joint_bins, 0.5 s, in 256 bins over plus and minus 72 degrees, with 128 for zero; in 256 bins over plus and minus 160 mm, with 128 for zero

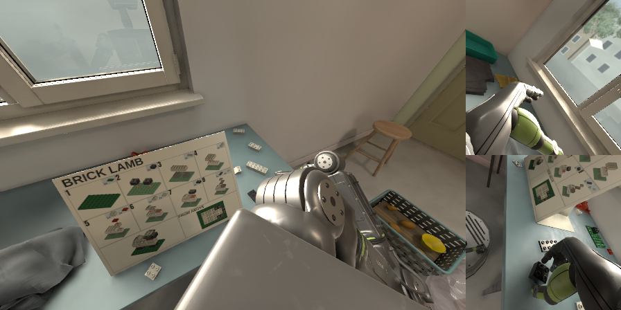R joints -50 4 79 132 89 -95 -62, 70 -421 761, 0 0 -100, 92 40 0, 26, tips 15 18 124, 15 76 125, 6 43 74, -10 40 66, -21 40 60. L joints 29 31 2 134 32 -71 100, 508 204 1088, 62 -77 -12, -78 -63 -2, 96, tips 15 12 123, 21 -106 124, 4 -106 125, -13 -107 122, -28 -104 102. Torso joints 312. Head -59 44. Camera 61 -70 1284, 37 -62 -69, -86 -52 0

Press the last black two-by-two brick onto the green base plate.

128 129 128 128 128 128 128 67 128 130 128 128 126 128 128 128 128 128 128 128 128 128 128 128 128 128 128 128 128 128 255 128 128 128 128 128 128 128 128 128 128 128 128 128 128 128 128 128 128
